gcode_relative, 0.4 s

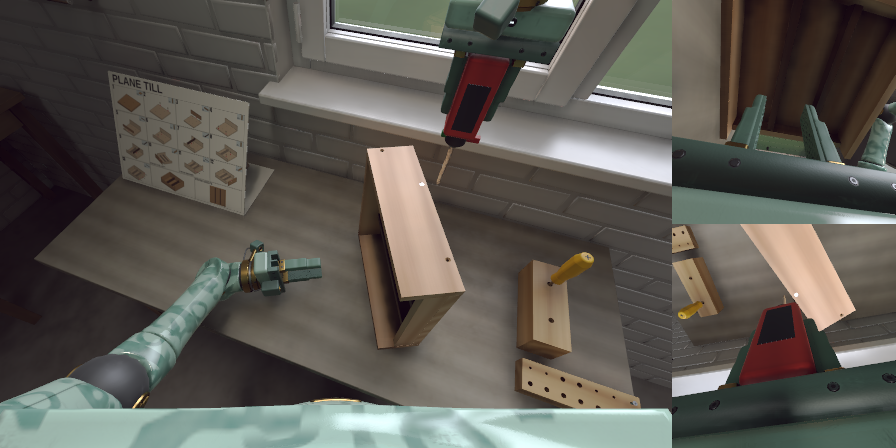R 460 -169 466, 1 0 -100, 30 95 0, 42. L 412 44 102, 12 -99 1, -1 1 100, 38. Base. Head 0 55. Camera 108 1 704, 57 0 -82, 0 -100 0

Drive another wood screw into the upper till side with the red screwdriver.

T1 G91 G1 X-59.3 Y-78.9 Z-7.1 A0.0 B0.0 C0.0 S31.9
